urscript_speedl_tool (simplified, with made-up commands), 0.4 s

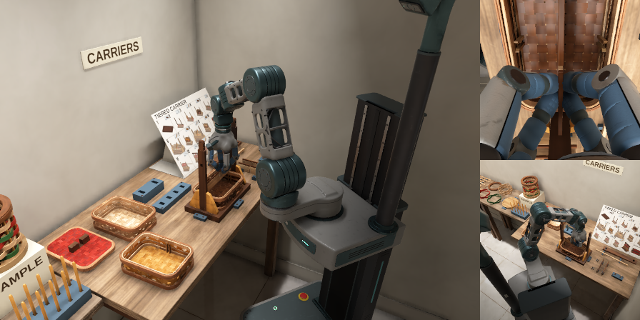R -51 718 1223, 0 100 0, -31 0 95, 6, tips 0 -12 157, 14 0 157, 0 14 157, -12 0 156. Base. Camera 1646, 1 49 87, 100 -2 0

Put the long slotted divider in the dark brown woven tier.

speedl(in_tool([0.007, -0.002, 0.009, 0.00, 0.02, -0.02]), a=5)
rq_move(255)
set_thumb([0.000, 0.000, 0.000])
set_index([0.000, 0.000, 0.000])
set_middle([0.000, 0.000, 0.000])
set_ring([0.000, 0.000, 0.000])
set_base([0.000, 0.000, 0.000])
